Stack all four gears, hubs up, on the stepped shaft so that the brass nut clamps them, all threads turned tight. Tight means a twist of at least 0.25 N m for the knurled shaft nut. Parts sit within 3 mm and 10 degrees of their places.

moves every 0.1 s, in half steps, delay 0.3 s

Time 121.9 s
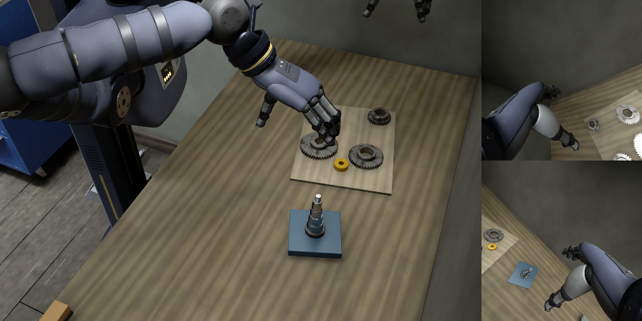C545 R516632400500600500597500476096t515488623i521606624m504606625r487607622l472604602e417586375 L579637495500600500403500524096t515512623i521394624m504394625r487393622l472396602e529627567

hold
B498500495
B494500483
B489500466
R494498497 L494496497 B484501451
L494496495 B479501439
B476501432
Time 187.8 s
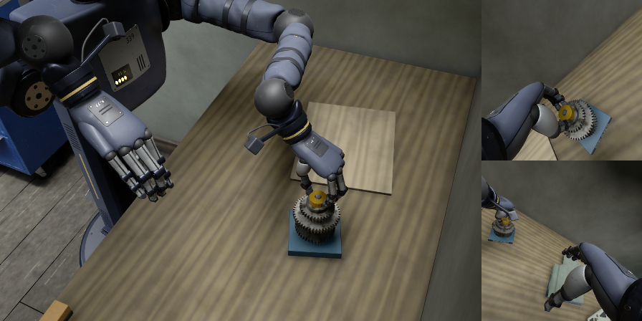C545 R453632379500600500580500440096t515488623i521606624m504606625r487607622l472604602e352585395 L529684406504600498418505557025t513475624i523433626m505436625r490457555l478458551e523648500

L498500496500528500500
L498500496500526500500
L498500496500518500500
hold
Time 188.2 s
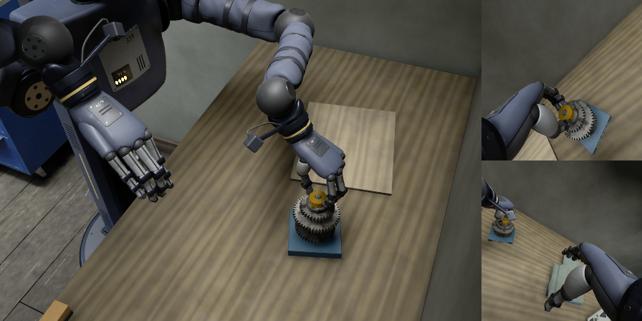C545 R453632379500600500580500440096t515488623i521606624m504606625r487607622l472604602e352585395 L529684406504600498421505562025t513475624i523433626m505436625r490457555l478458551e524648502

Lt499459482m500516493
hold
Lt499468488i499517494m500512494
Lt499489497i500506498m500504498
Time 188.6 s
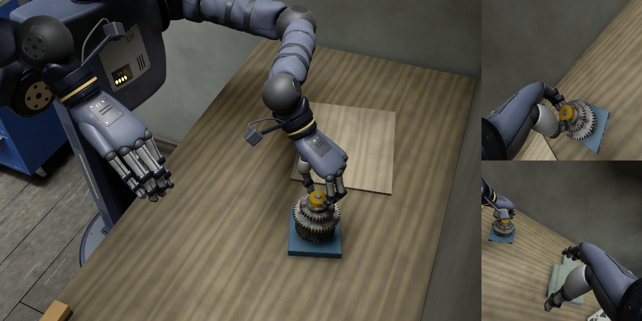C545 R453632379500600500580500440096t515488623i521606624m504606625r487607622l472604602e352585395 L530684406504600497429504570025t514475624i523433626m505436625r490457555l478458551e525648504

L496498496t500501500i500499500m500499500
Lt499502500i499498500m500498500
L496492496t499502500i500497500m500497500
L498472498502502504500t499503500i500496500m500496500
L500448500505502508500t500510499i500489500m501488500r500502504l501502503
L495424510504500506500t501515500i500484500m501481500l500501503
Re500500502 L486414527t501511500i500489500m501486500r500502507l500502505e505452510
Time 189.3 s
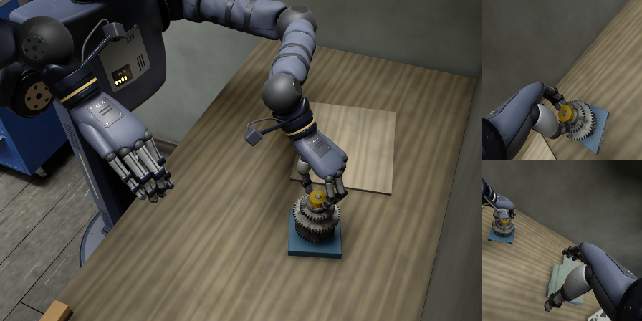C545 R453632379500600500580500440096t515488623i521606624m504606625r487607622l472604602e352585395 L529684406503600497430504571032t514478625i523430625m505433625r490457555l478458551e525648504

L470422553t501505500r500500504e515458535
L456440576r500500502l501500502e520472551
L452456580i501500500r500500502l501500502e518482551
L458468574
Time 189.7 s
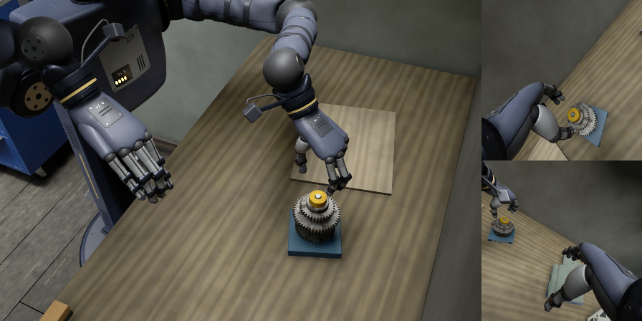C545 R453632379500600500580500440096t515488623i521606624m504606625r487607622l472604602e352585395 L528670408500600500430500571061t514491624i523415626m506416625r490459560l478460555e525640504

L467478557r500500502l500500502
L475482542r500500502
L486492523
Lr500501501
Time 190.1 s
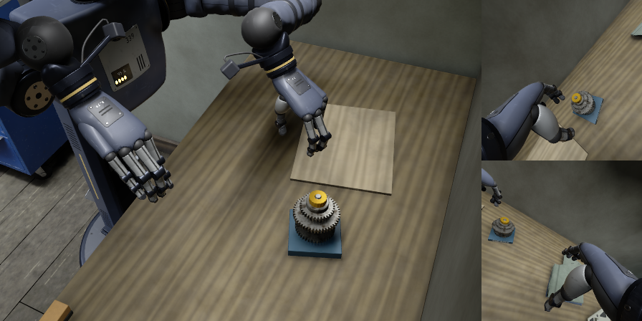C545 R453632379500600500580500440096t515488623i521606624m504606625r487607622l472604602e352585395 L518660424500600499430501571062t515492624i524415626m506415625r490459564l479461558e529636514

L500500500l501501501
hold
hold
hold
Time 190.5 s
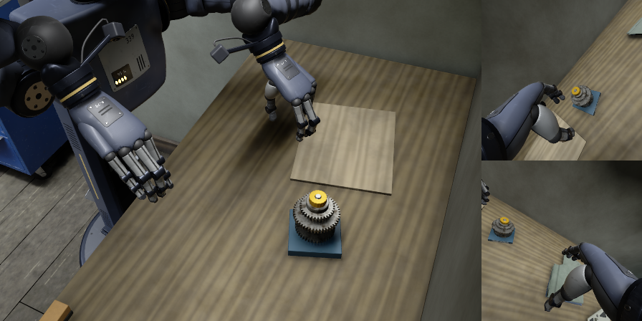C545 R453632379500600500580500440096t515488623i521606624m504606625r487607622l472604602e352585395 L515657429500600500430500571062t515492624i524415626m506415625r490459566l478460559e530635517

hold
hold
hold
hold
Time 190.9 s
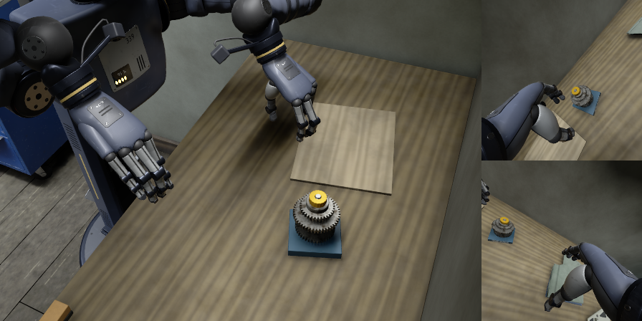C545 R453632379500600500580500440096t515488623i521606624m504606625r487607622l472604602e352585395 L515657429500600500430500571062t515492624i524415626m506415625r490460566l479461560e530635517

hold
hold
hold
hold
